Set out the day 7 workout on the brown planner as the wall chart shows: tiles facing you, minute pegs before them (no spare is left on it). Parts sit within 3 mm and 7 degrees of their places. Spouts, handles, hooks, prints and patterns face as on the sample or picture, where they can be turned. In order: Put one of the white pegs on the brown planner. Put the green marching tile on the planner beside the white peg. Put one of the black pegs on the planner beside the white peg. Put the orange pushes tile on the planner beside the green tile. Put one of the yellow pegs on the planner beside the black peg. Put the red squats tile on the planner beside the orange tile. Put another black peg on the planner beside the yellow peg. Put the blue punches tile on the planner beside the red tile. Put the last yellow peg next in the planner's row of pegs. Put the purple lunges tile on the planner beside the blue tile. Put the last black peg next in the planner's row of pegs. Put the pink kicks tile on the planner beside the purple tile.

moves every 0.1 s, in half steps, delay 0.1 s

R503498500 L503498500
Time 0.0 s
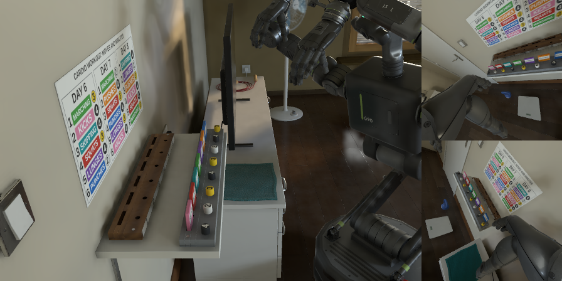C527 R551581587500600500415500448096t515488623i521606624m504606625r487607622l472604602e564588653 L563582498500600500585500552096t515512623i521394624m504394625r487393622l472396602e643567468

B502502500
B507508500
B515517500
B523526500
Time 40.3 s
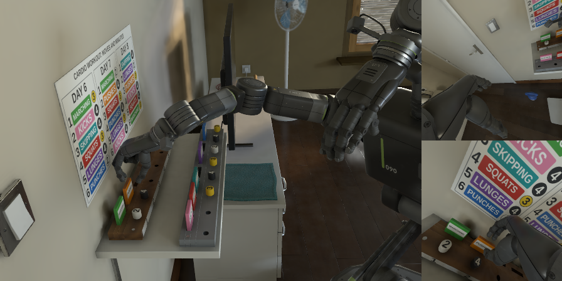C527 R441634468474596500404474507028t515525624i524569625m506568625r490540564l478539559e526606529 L558579398500600500585500552096t515512623i521394624m504394625r487393622l472396602e639570376

R612498499501490499500
R610500498501490499500
R613500498501490499500
R615498499501490499500
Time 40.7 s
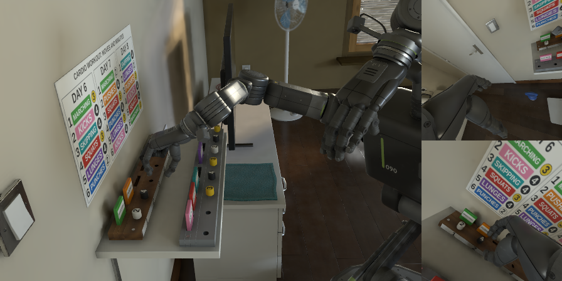C527 R462632467473596499404473499031t515524624i524570625m507570625r490540566l479539559e528604542 L558579398500600500585500552096t515512623i521394624m504394625r487393622l472396602e638570376

R615498499501490499500e513486532
R609502499500490497500e510490524
R590526498500492497500e505502518
R565550499500494497500
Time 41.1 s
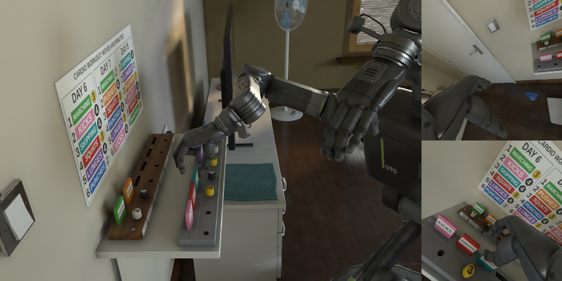C527 R484632467473596497404473493031t515524624i524570625m507570625r490540566l479539560e531602549 L558579398500600500585500552096t515512623i521394624m504394625r487393622l472396602e638570376

R535560498
R514550500
R504528498501500499500
hold
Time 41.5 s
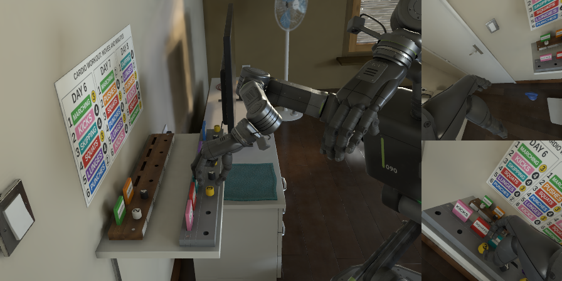C527 R492643467474596497404474490031t515524624i524570625m507570625r490540566l479539560e530605550 L558579398500600500585500552096t515512623i521394624m504394625r487393622l472396602e638570376

hold
hold
hold
R500508500
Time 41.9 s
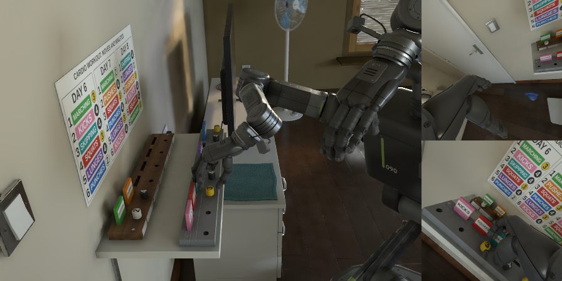C527 R492644467474597497404474490031t515524624i524570625m507570625r490540566l479539560e530606550 L558579398500600500585500552096t515512623i521394624m504394625r487393622l472396602e638570376

R501518499t500503500i500497500m500498500
R503520500t500506500i500495500m500495500
R503512500i500495500
R501504501t500505500i500495500m500495500
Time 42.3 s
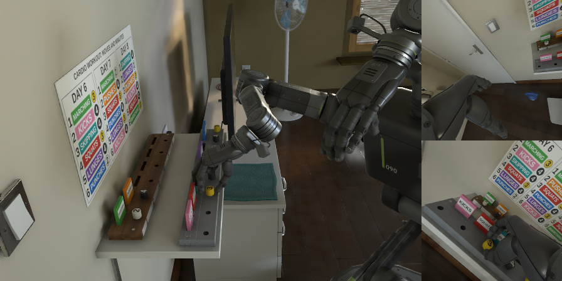C527 R492647467474597497404474490027t515526624i524568625m507568625r490540566l479539560e530607550 L558579398500600500585500552096t515512623i521394624m504394625r487393622l472396602e638570376

Rt500504500i500495500m500495500
Rt500504500i500495500m500495500
Rt500499500i500495500m499500500
Ri500494500
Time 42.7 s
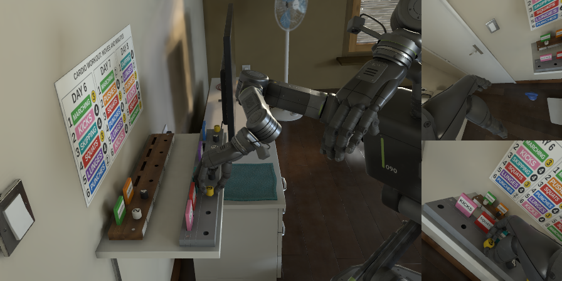C527 R492648467474597497404474490017t515530625i524562626m507563626r490540566l479539560e530607550 L558579398500600500585500552096t515512623i521394624m504394625r487393622l472396602e638570376

R503496500t501509498i499497499m499496499
R503480500t502518494i499495497m500492497r500500497l500500497
R503458500t502516496i499497498m500493498l501500497
R503430500t501515496i499494498r500500497
